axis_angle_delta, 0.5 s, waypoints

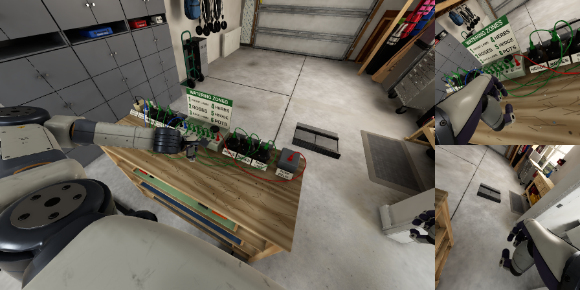R 472 -411 1053, 4 10 -99, 93 -38 0, 10, tips 18 29 106, 18 65 108, 6 44 74, -9 40 66, -21 39 60. L 415 303 1033, 4 -10 -99, -93 -37 0, 9, tips 17 -30 107, 18 -65 108, 7 -43 74, -10 -40 66, -21 -39 60. Base. Head 28 48. Camera 120 37 1525, 59 31 -74, 47 -88 0

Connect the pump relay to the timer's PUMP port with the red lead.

done
